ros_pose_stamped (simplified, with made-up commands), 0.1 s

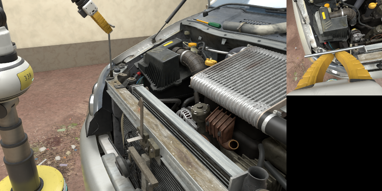R 586 14 1261, 57 27 -78, 43 -90 0, 3. Camera 755 -1155 1480, -1 90 -43, 100 1 0
pose: {position: {x: 0.5862, y: 0.0144, z: 1.2606}, orientation: {x: -0.920, y: -0.208, z: -0.323, w: 0.072}}
gripper: {position: 0.0028}

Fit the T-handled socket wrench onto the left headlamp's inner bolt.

pose: {position: {x: 0.5863, y: 0.0147, z: 1.2596}, orientation: {x: -0.920, y: -0.208, z: -0.324, w: 0.072}}
gripper: {position: 0.0178}
